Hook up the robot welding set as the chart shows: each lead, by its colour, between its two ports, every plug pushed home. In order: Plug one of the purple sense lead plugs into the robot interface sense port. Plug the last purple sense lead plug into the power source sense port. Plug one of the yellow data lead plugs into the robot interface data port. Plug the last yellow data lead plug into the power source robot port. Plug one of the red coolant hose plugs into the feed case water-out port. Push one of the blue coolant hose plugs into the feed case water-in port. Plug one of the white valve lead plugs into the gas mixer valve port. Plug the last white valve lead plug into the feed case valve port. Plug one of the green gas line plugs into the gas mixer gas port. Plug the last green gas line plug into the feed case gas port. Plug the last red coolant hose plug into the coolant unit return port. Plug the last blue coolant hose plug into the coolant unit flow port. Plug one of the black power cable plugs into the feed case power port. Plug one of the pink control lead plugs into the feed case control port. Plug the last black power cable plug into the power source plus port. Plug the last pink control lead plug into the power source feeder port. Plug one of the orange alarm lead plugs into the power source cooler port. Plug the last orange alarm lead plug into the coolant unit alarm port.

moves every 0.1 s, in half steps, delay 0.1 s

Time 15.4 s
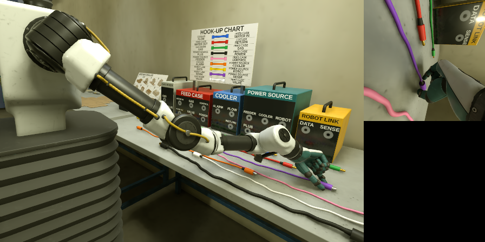C516 R616589396552569450570500572017t514524624i515569625m507544566r490541558l478541553e499543383

R496488500i500502500m500501506r500499506l501498505
R498476500t501506499i500495499m500501503r500500505
R498462498502500502500t501515497i501485497m500501499r500500501l501500501
R500452498505500507500t502526492i503475493m500500497r500500497l501500497
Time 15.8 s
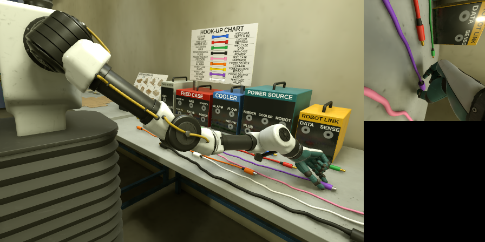C516 R616588396552569450570500572018t515525624i515572625m506543574r490540565l479539559e499543383

R503452494512500514500t500498501i500501501m500500501r500500501l500500501
R507454491518500518500t499486503i498511503r500500502l500500502
R510456487521500523500i498514504r500500502l500500502
R507460489521500523500r500500501
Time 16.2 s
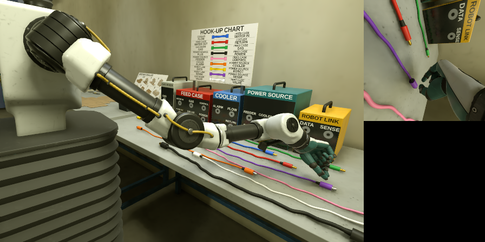C516 R617580395547576455570500572006t516533623i516564624m506543573r490540565l479539559e502540381

R507460489521500523500
R505464491520500520500
R503470492516500516500
R498480496511500511500
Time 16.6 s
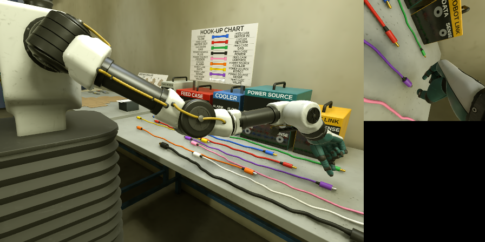C516 R619574393534588466570500572017t515524624i515569626m506544574r490540566l479539559e508531379

hold
hold
hold
hold
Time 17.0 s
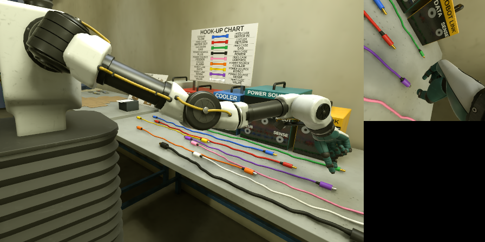C516 R619572393530591470570501572017t515524624i515569626m506544574r490540566l479539559e510527379

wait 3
R492486499500502500500t500503500i500496500
R488472497500504500500t501514497i502486496m500500498r500500498l500500499
R477452487500506500500t501507499i501493499m500500499r500501500l500500499
R462436477500510500500t501516495i502485495m500500498r500501498l500500498
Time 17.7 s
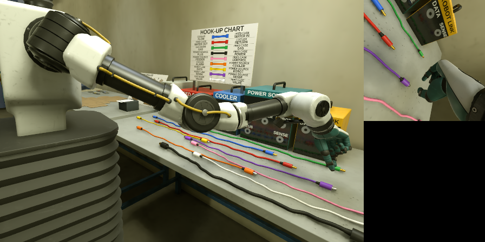C516 R618570392529591470571501571005t515532623i516561624m506544573r490540565l479539559e510528378

R444432463500514500500t499494502i498507502m500500501r500500501l500500501
R429438455500516500500
R418454448500516500500m500500502
R416468448500514500500i500504501
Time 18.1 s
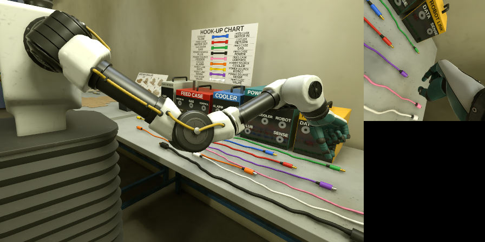C516 R607558385527591468577500564009t515530624i515564625m506544574r490540566l478539559e505538368

R431482458500512500500
R451488470500508502500
R474494485
R487496494500502502500
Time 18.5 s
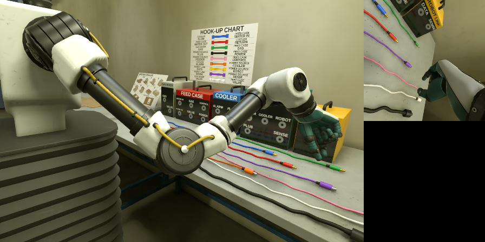C516 R595555377525591466581500559013t515527625i515566626m506544574r490540566l478539560e498544353

hold
hold
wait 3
R500494498
hold
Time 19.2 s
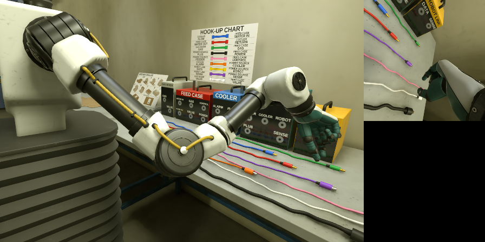C516 R595555377524591466581500558013t515527625i515566626m506544574r490540566l478539560e498544351

hold
hold
hold
B501495504
B502486512
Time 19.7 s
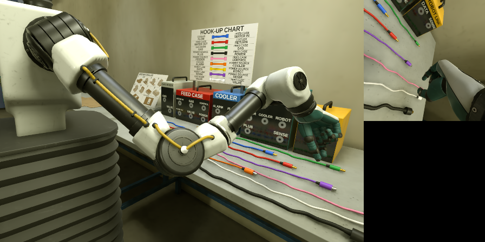C516 R595555377524591466581500558013t515527625i515566626m506544574r490540566l478539560e498544351

B504475522
B506465531
B508456539
B509450545
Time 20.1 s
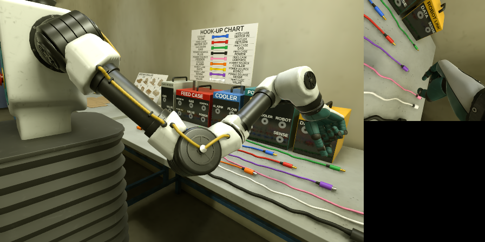C516 R604555383527591467577500564013t515527625i515566626m506544574r490540566l478539560e507544350

B510447548
B511444550
B511446549
B510449546
